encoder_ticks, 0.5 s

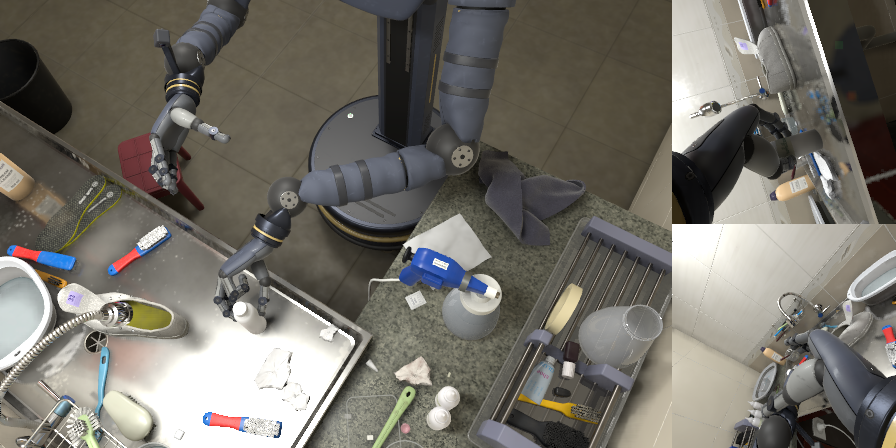R joints 16 18 -21 114 38 -32 82, 570 -28 285, 27 96 1, 96 -27 -3, 96, tips 15 -12 123, 21 106 124, 4 106 125, -13 107 122, -28 104 102. L joints 39 17 -50 80 -15 -49 -11, 713 134 91, 67 57 -47, -64 77 0, 29, tips 14 -25 124, 23 -67 125, 6 -70 125, -10 -43 56, -22 -42 51. Torso joints 710. Camera 782 466 1029, -29 -28 -91, -55 83 -8
2232,2255,1805,3350,2477,1685,2982,96,15,-12,123,21,106,124,4,106,125,-13,107,122,-28,104,102,2489,2240,1483,2953,1874,1491,1917,29,14,-25,124,23,-67,125,6,-70,125,-10,-43,56,-22,-42,51,710

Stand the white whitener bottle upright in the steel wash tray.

2232,2255,1805,3350,2477,1685,2982,96,15,-12,123,21,106,124,4,106,125,-13,107,122,-28,104,102,2476,2232,1492,2938,1847,1510,1946,14,16,-51,116,22,-56,122,6,-56,121,-10,-43,55,-21,-41,52,710
